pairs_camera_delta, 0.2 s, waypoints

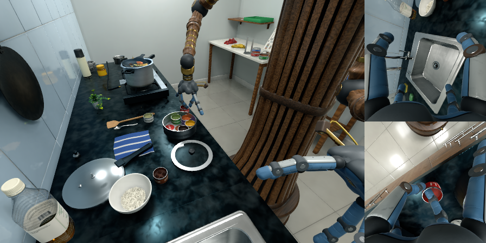R 40 -105 1123, 4 81 59, -84 34 -41, 3, tips 0 -12 179, 143 0 160, 0 11 179, -143 0 160. L 232 178 353, -75 59 31, 11 -35 93, 195, tips 0 110 179, 110 0 179, 0 -110 179, -110 0 179. Base. Camera 619, -4 -81 -59

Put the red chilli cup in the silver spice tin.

R: position x=+1 y=+2 z=+1 rotation rx=+0.0 ry=+0.0 rz=+0.0 grip=-3 thumb thumb_x=+0 thumb_y=+6 thumb_z=+0 index index_x=+3 index_y=+0 index_z=-3 middle middle_x=+0 middle_y=-4 middle_z=+0 ring ring_x=-3 ring_y=+0 ring_z=-3 | L: position x=+0 y=+0 z=+0 | base forward=+0 left=+0 turn_left=+0.0
